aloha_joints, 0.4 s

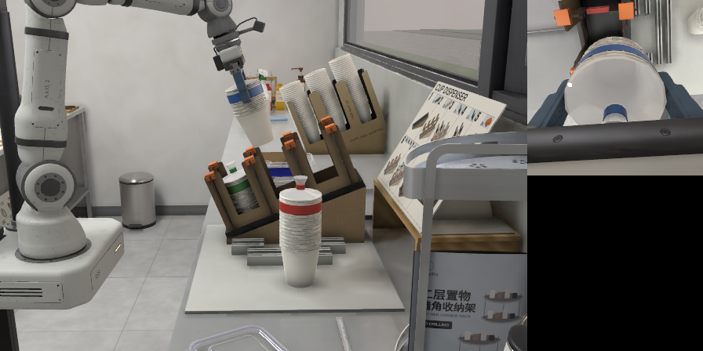R joints -31 2 98 -10 64 32, 491 220 387, 32 1 -95, 4 -100 0, 88. Torso joints 556. Camera 602 -1214 573, -5 96 -26, 100 5 -1
[-0.543, 0.028, 1.715, -0.175, 1.115, 0.553, 0.80, 0.556]

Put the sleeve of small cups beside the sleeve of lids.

[-0.606, 0.060, 1.707, -0.227, 1.064, 0.641, 0.79, 0.556]
